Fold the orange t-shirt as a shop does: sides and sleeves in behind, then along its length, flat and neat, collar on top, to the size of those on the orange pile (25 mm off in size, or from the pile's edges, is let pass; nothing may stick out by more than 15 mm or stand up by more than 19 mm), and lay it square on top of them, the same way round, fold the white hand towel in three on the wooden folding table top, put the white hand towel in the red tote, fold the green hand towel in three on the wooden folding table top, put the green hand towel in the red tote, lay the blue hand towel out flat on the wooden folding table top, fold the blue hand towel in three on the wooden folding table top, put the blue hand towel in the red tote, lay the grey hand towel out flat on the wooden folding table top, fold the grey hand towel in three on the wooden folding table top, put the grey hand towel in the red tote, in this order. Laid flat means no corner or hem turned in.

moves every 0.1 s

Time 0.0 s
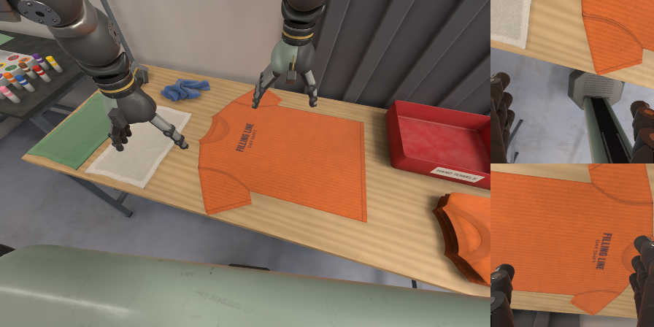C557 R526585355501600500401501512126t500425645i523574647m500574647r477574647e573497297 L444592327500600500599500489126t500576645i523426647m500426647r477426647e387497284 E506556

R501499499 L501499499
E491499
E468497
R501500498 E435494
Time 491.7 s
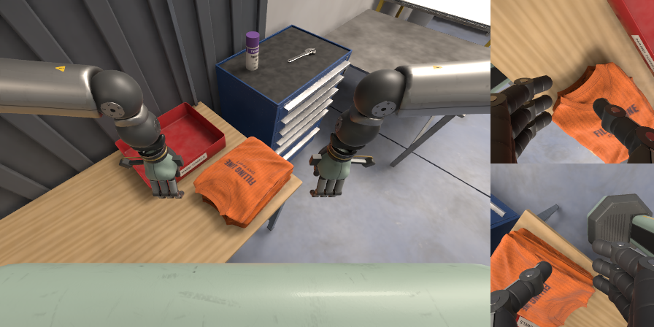C558 R555631316500600500500500400044t500468645i523530646m500530646r477530647e618531295 L448631317500600500500500600045t500532645i523470646m500470647r477470647e382532298 E500557

B484530515
B482533517
B480537519
B478540521
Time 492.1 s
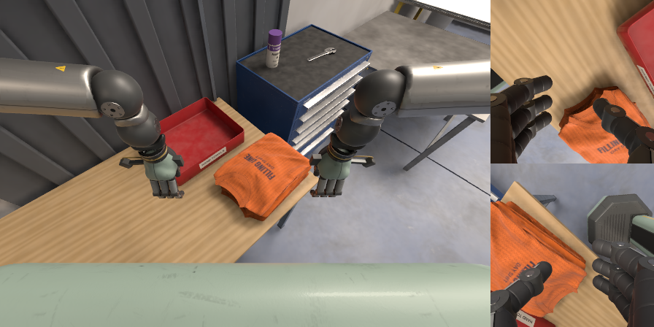C558 R555631316500600500500500400044t500468645i523530646m500530646r477530647e618531295 L448631317500600500500500600045t500532645i523470646m500470647r477470647e382532298 E500557

B477543523
B475546525
R499499499 B473549526
B472552527
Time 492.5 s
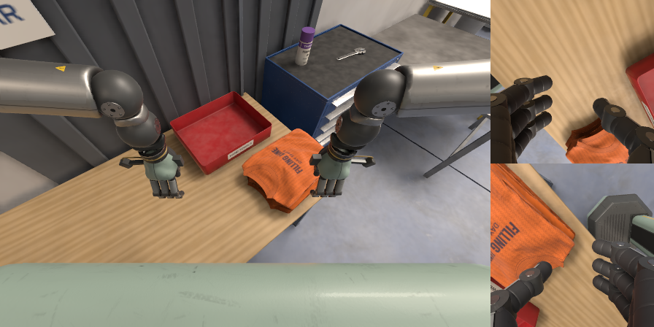C558 R555631316500600500500500400044t500468645i523530646m500530646r477530647e619531295 L448631317500600500500500600045t500532645i523470646m500470647r477470647e382532298 E500557

B471554528
B469557530
B468557531
B467560532
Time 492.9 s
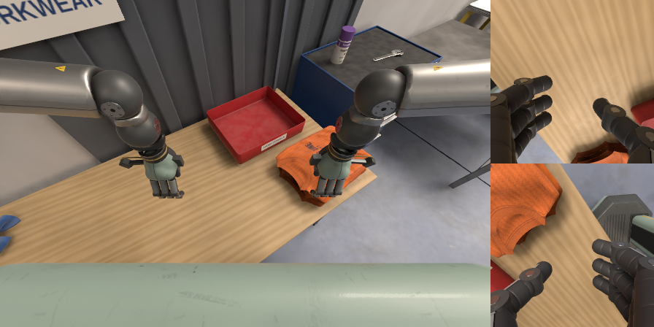C558 R555631316500600500500500400044t500468645i523530646m500530646r477530647e619531295 L448631317500600500500500600045t500532645i523470646m500470647r477470647e383532298 E500557

B465562533
B465563533
B465564534
B464565534
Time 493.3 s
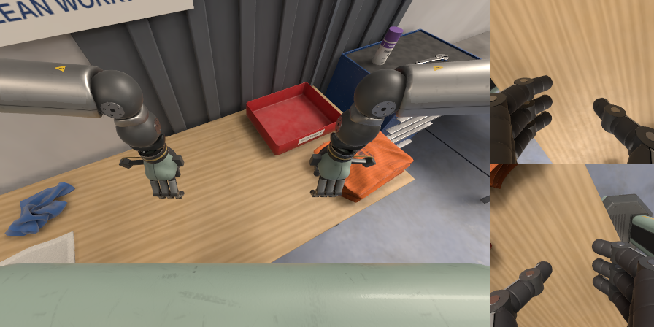C558 R555631316500600500500500400044t500468645i523530646m500530646r477530647e615531295 L448631317500600500500500600045t500532645i523470646m500470647r477470647e378532295 E500557

B463565535
B463565535
B464565535
B464566535
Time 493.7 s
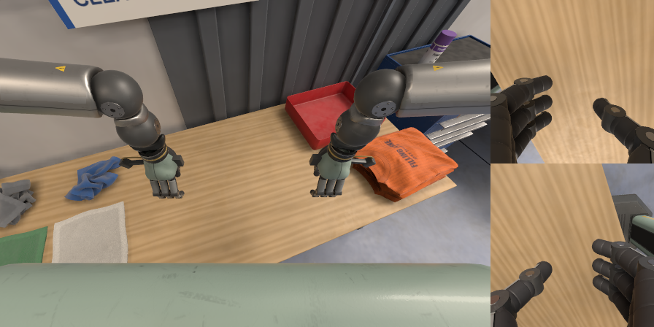C558 R555631316500600500500500400044t500468645i523530646m500530646r477530647e614531295 L448631317500600500500500600045t500532645i523470646m500470647r477470647e378532295 E500557

B465565534
R500499499 B465563533
B465563534
B466561532
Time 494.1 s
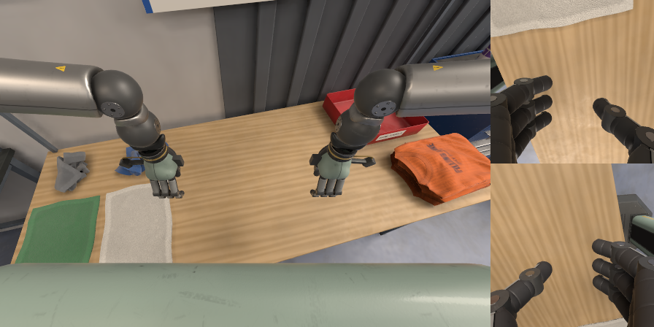C558 R556631316500600500500500400044t500468645i523530646m500530646r477530647e620531295 L448631317500600500500500600045t500532645i523470646m500470647r477470647e383532298 E500557

B466561532
B467559531
B469556530
B471554529
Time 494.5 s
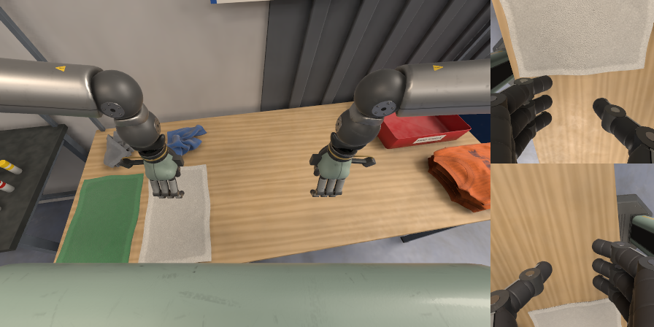C558 R556631317500600500500500400044t500468645i523530646m500530646r477530647e616531295 L448631317500600500500500600045t500532645i523470646m500470647r477470647e379532295 E500557

B472551527
B473550526
B475546524
B476544523
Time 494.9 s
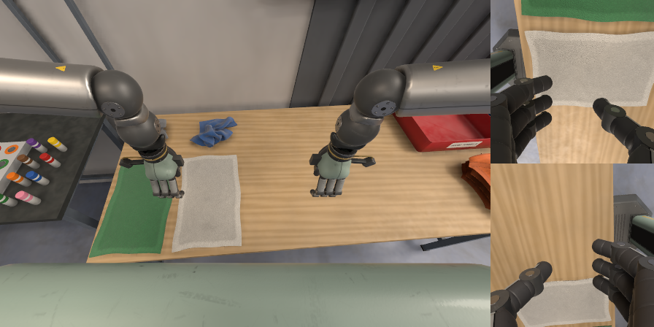C558 R555631317500600500500500400044t500468645i523530646m500530646r477530647e619531295 L448631317500600500500500600045t500532645i523470646m500470647r477470647e383532298 E500557

B478540521
B480538520
B482534518
B484530516
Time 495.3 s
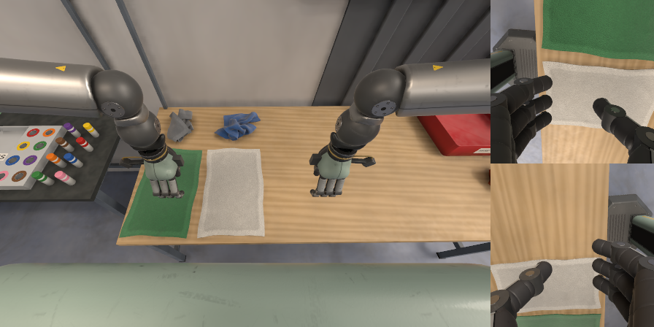C558 R556631317500600500500500400044t500468645i523530646m500530646r477530647e620531295 L448631317500600500500500600045t500532645i523470646m500470647r477470647e384532299 E500557

B486526514
B488522512
B491518509
B493514507
